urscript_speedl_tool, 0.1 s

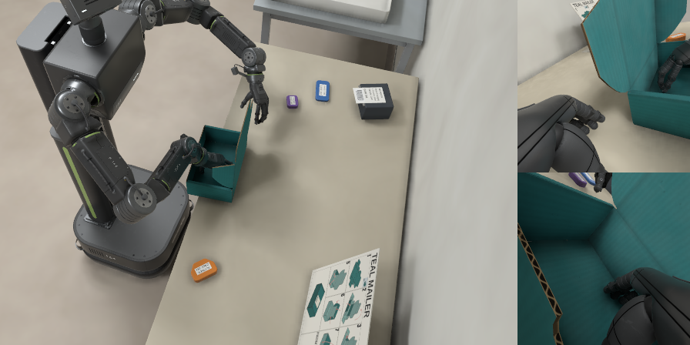R -63 1560 1000, 2 100 0, 97 -2 22, 81, tips 14 -7 102, 18 88 105, 3 90 105, -11 90 102, -24 88 86. L 53 1498 1209, -32 90 -29, -61 4 79, 79, tips 12 7 104, 18 -86 105, 3 -85 106, -11 -85 102, -23 -83 88. Base. Camera 2373, 5 84 54, 100 -6 0

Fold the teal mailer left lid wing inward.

speedl(in_tool([0.000, 0.000, 0.000, 0.00, 0.00, 0.00]), a=5) # right
rq_move(38) # right
set_thumb([0.000, 0.000, 0.000]) # right
set_index([0.000, 0.000, 0.000]) # right
set_middle([0.000, 0.000, 0.000]) # right
set_ring([0.000, 0.000, 0.000]) # right
set_little([0.000, 0.000, 0.000]) # right
speedl(in_tool([-0.001, -0.103, -0.148, 0.32, 0.27, -0.54]), a=5) # left
rq_move(5) # left
set_thumb([0.000, 0.000, 0.000]) # left
set_index([0.000, 0.000, 0.000]) # left
set_middle([0.000, 0.000, 0.000]) # left
set_ring([0.000, 0.000, 0.000]) # left
set_little([0.000, 0.000, 0.000]) # left
set_base([0.000, 0.000, 0.00])
